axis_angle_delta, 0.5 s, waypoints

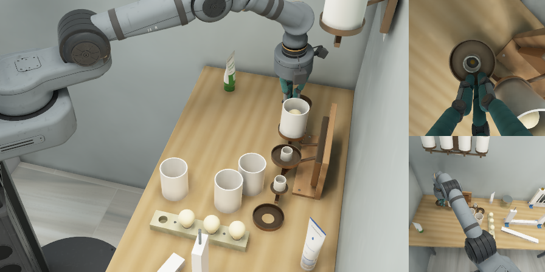R 739 -43 90, 9 3 -100, 71 -70 4, 9. Camera 120 -940 1010, 26 67 -70, 93 -37 0

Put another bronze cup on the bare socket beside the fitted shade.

position: 0.0 0.0 -1.1; rotation: -0.04 -1.00 -0.06 0.2; gripper: 0.6
